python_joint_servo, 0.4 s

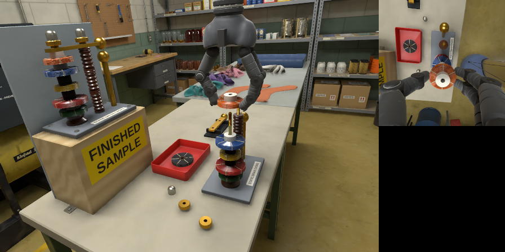R joints -8 133 3 129 -56 27 -17, 522 -493 1136, -1 -1 -100, -93 37 0, 53, tips 0 -38 176, 15 37 178, -15 37 178. Torso joints 703. Base. Camera 560 31 1306, 11 -91 -41, -99 -8 -8
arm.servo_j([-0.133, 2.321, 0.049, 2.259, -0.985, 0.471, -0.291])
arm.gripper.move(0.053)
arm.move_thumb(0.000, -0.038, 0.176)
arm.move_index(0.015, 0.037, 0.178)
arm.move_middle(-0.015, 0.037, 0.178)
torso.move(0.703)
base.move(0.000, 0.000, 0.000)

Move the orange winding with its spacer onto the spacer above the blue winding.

arm.servo_j([-0.135, 2.311, 0.040, 2.263, -0.971, 0.456, -0.288])
arm.gripper.move(0.038)
arm.move_thumb(0.000, -0.022, 0.173)
arm.move_index(0.015, 0.025, 0.176)
arm.move_middle(-0.015, 0.025, 0.176)
base.move(0.000, 0.000, 0.001)
